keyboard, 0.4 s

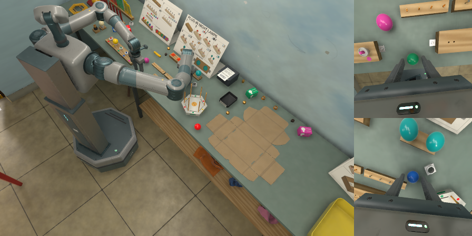R 74 1322 1125, 0 100 0, 81 0 -58, 60. L -277 1322 1219, 0 100 0, 70 0 -71, 59. Base. Camera 1364, 1 85 52, 100 -1 0

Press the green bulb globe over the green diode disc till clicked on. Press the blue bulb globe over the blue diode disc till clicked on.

R> f13 L> f13
